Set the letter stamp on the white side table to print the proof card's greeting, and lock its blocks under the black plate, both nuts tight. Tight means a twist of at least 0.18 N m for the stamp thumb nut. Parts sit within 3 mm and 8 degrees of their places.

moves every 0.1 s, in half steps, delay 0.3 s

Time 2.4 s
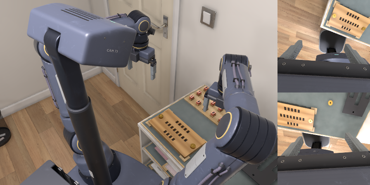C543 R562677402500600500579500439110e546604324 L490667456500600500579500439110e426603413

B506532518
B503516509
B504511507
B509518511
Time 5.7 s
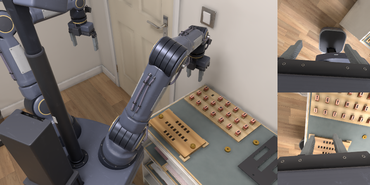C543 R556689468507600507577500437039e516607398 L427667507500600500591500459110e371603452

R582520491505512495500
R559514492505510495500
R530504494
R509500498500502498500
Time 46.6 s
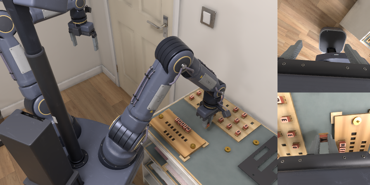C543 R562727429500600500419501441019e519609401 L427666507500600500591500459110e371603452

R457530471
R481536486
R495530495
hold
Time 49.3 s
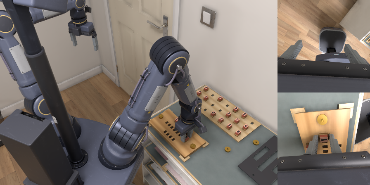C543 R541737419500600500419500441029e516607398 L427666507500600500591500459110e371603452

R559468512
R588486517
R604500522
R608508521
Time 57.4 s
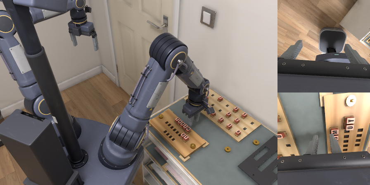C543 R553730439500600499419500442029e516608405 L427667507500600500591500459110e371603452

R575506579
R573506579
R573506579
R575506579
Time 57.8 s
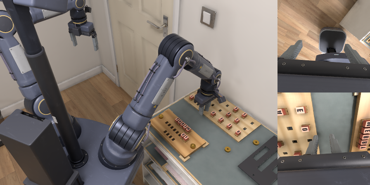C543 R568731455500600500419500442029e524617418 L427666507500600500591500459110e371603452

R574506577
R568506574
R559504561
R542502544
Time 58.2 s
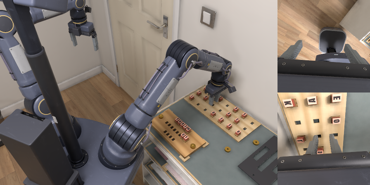C543 R584733472500600500419499442029e531630430 L427667507500600500591500459110e371603452

R520500521
R505498505
hold
hold
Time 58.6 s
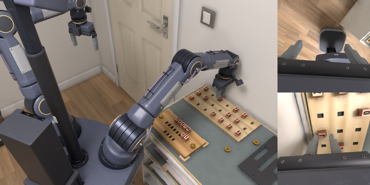C543 R594734483500600500419500442029e537645438 L427667507500600500591500459110e371603452

R500512498
R500524498
R498528498
R498520498
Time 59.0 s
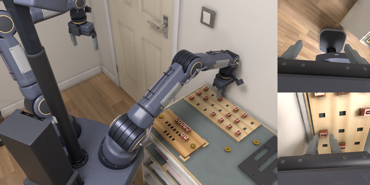C543 R595734484500600500419500442029e537646438 L427666507500600500591500459110e370603452

hold
hold
R498498500
R498498500500500500471
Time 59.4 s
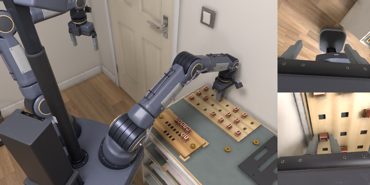C543 R595739483500600500419500442029e538648439 L427666507500600500591500459110e371603452

hold
hold
hold
hold
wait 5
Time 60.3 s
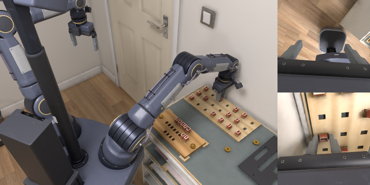C543 R595740484500600500419500442029e538649439 L427666507500600500591500459110e371603452

R498482498
R496454497
R483436484
R459440461
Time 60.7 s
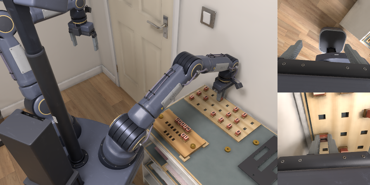C543 R595739484500600500419500442019e538649439 L427666507500600500591500459110e371603452

R437460440
R425480429
R420492424
R422496424
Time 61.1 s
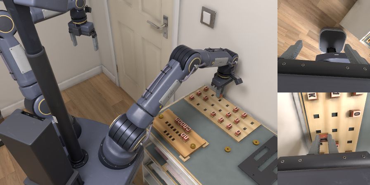C543 R590729479500600500419501442019e535639435 L427666507500600500591500459110e371603452

R420498422
R420498424
R420498422
R420496422
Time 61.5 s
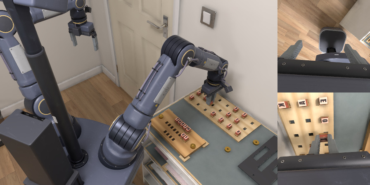C543 R574727463500600501419501442019e526622425 L427666507500600500591500459110e371603452

R422496424
R420498426
R420498426
R417498429
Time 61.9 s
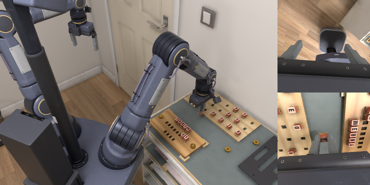C543 R558727447500600501419501442019e519612413 L427666507500600500591500459110e371603452

R423504439
R439518452
R463530470
R483536484
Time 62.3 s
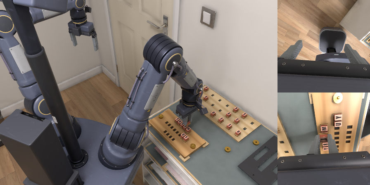C543 R541727433500600501419501442019e512605399 L427666507500600500591500459110e371603452

R497530493
hold
hold
R498498500
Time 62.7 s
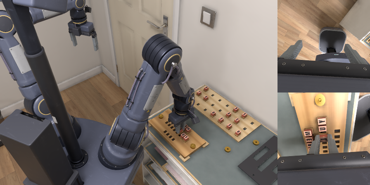C543 R535733427500600500419500442019e511605398 L427667507500600500591500459110e371603452

hold
R498502500
R500508498
R500512498
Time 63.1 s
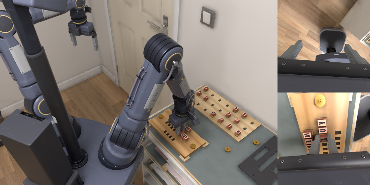C543 R535734427500600500419500442019e512606400 L426666507500600500591500459110e371603452

R500514498
R498510498
hold
hold
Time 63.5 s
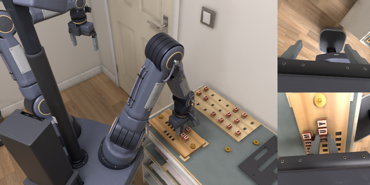C543 R535736427500600500419500442019e513606402 L427666507500600500591500459110e371603452

R498500498500500500515
R498500498500500500510
hold
hold
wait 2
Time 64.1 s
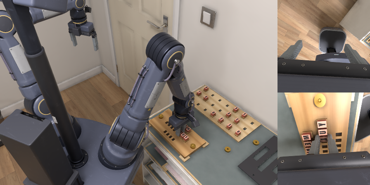C543 R535737427500600500419500441019e514607403 L427667507500600500591500459110e371603452

R500494500
R500474500
R504456501
R527456510
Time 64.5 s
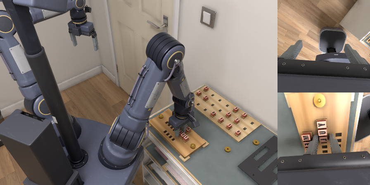C543 R535737427500600500419500442029e514607403 L427666507500600500591500459110e371603452

R557472520
R580492529e529516529
R591504534
R593510534
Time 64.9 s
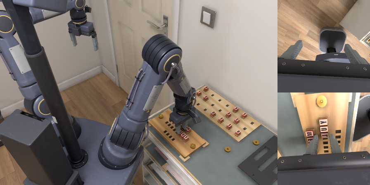C543 R537730428500600500419500442029e511605397 L426666507500600500591500459110e371603452

R595510534
R593510534
R595508536
R593508536
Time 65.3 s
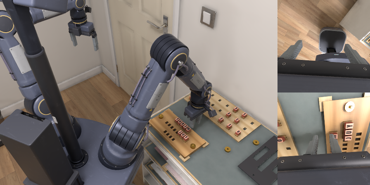C543 R555730435500600500419500442029e518609405 L427667507500600500591500459110e371603452

R589508533
R576508528
R557506520
R529502510
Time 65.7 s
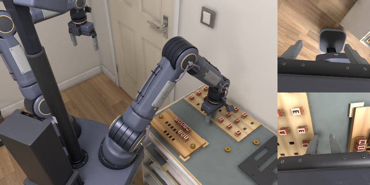C543 R575732442500600500419500442029e527618414 L427666507500600500591500459110e371603452

R509498504
hold
R498498500
hold
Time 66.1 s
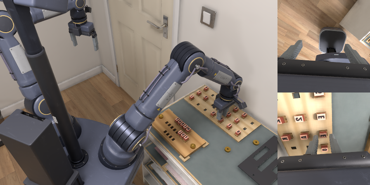C543 R587734447500600500419500442029e534625419 L427666507500600500591500459110e371603452

hold
R498498498
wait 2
R499512496
R499526496
R498528498
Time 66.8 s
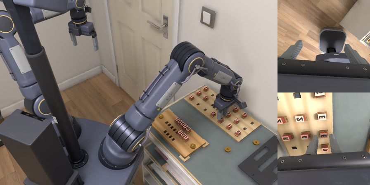C543 R587734447500600500419500442029e534625419 L427666507500600500591500459110e371603452

R498520500
R498508500
R498502498
hold
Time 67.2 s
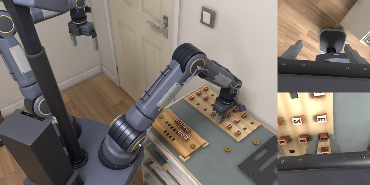C543 R587739447500600500419500442029e535627420 L427666507500600500591500459110e371603452

R498498500500500500471
R498498500
hold
hold
hold
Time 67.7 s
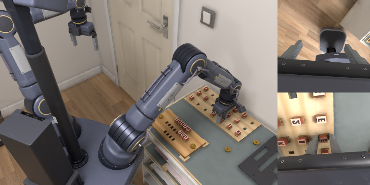C543 R587740447500600500419500442029e536628420 L427666507500600500591500459110e371603452

hold
R498482500
R496456499
R478438495
R447442489
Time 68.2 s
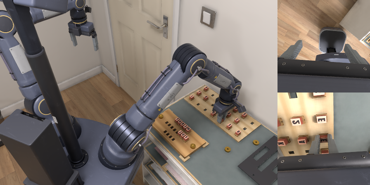C543 R587740447500600500419500442019e536628420 L427666507500600500591500459110e371603452

R419458485
R403478484
R395492482
R394496482
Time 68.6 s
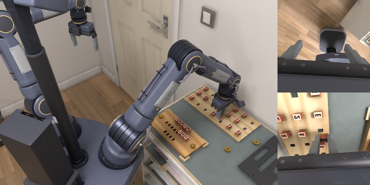C543 R583730446500600500419500442019e530621416 L427666507500600500591500459110e371603452

R396496480
R394496478
R398498472
R400498462
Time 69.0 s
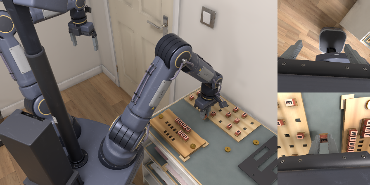C543 R562727443500600500419500441019e519611409 L427666507500600500591500459110e371603452

R413504457
R435516462
R461530471
R485538485
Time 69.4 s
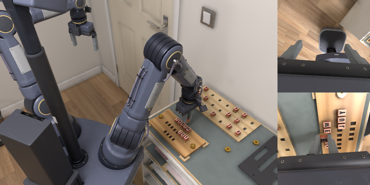C543 R541727437500600500419500442019e511605400 L427667507500600500591500459110e371603452

R497532493
hold
hold
hold
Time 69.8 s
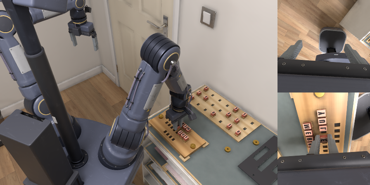C543 R532731431500600500419500441019e510605400 L426666507500600500591500459110e371603452

R500506498
R500512498
R500514498
R500514498
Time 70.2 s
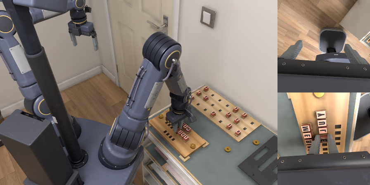C543 R532734431500600500419500442019e511606402 L426666507500600500591500459110e371603452

hold
hold
hold
R498500498500500500514
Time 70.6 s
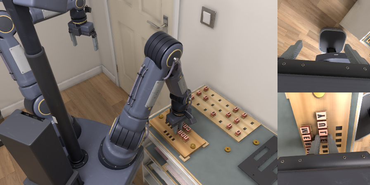C543 R533737431500600500419500441019e513607405 L427666507500600500591500459110e371603452

R498500498500500500510
hold
hold
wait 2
R500496500
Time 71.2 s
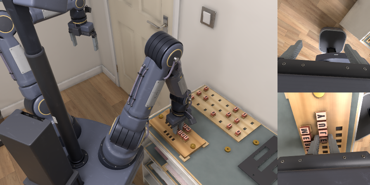C543 R533737431500600500419500441030e513607406 L426667507500600500591500459110e371603452

R500476500
R501454504
R515454528
R533470558e507504514
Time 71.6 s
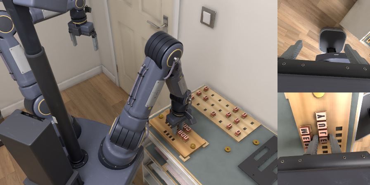C543 R533737431500600500419500441029e513607406 L427667507500600500591500459110e371603452

R548490584
R554502593
R555508599
R555508599
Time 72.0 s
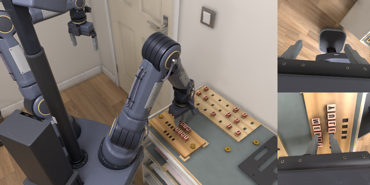C543 R537729439500600500419500441029e511605402 L426666507500600500591500459110e371603452

R555508597
R557508598
R555506596
R555506596
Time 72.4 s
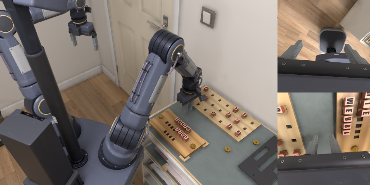C543 R549731459500600499419499441029e516612417 L426667507500600500591500459110e371603452

R555508597
R552508593
R544506581
R536504563
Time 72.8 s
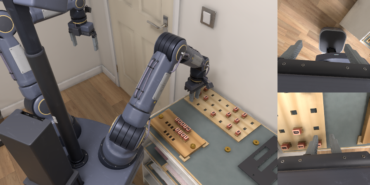C543 R560733480499600499419499442029e521623432 L427667507500600500591500459110e371603452

R519500535
R506498511502500498500
hold
R498498498
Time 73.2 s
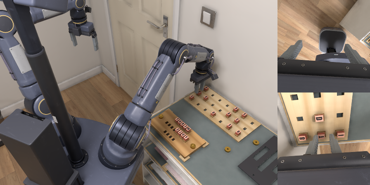C543 R569734495499600499419499441029e525636443 L427667507500600500591500459110e371603452

R500500498
R500512498
R498524498
R498526498
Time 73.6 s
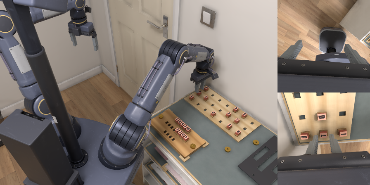C543 R569734496500600500419500441029e525637443 L426666507500600500591500459110e370603452

R498520498
hold
R500502498
hold
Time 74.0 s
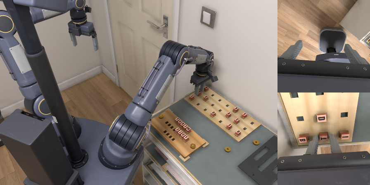C543 R569738496500600500419500441029e526638444 L427667507500600500591500459110e371603452

R498498498500500500471
R498498498
hold
hold
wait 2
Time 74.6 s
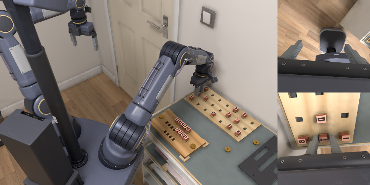C543 R569740496500600500419500441029e526639445 L427666507500600500591500459110e371603452

R498482498
R496452497
R488436479
R470442449
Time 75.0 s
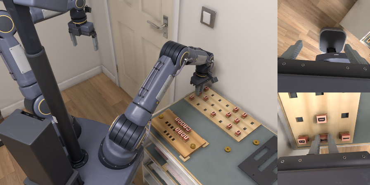C543 R569740495500600500419500441019e526639445 L427666507500600500591500459110e371603452

R457462421
R450480410e479432436
R445492401e480440432
R445498403e479448436
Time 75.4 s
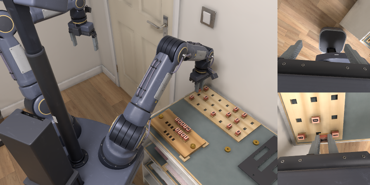C543 R565729489500600501419501441019e523630439 L426666507500600500591500459110e371603452

R445498401e479452436
R445496403e479456434
R445498404
R441498402
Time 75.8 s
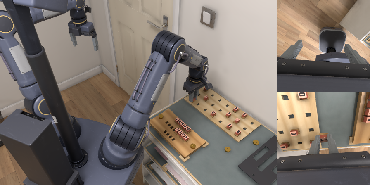C543 R555727469500600501419501441019e518617425 L426666507500600500591500459110e371603452

R436498405
R430498414
R431504428
R442516447
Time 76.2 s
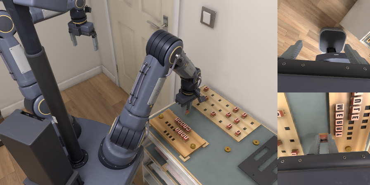C543 R543727449500600501419501441019e514609411 L426666507500600500591500459110e371603452

R462530467
R483538484
R495530495
R498516498
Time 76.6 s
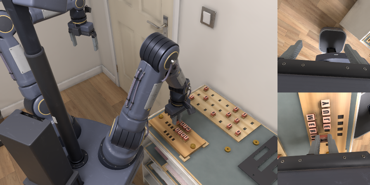C543 R531729436500600500419500441019e509604399 L426666507500600500591500459110e371603452

hold
hold
hold
R500502498
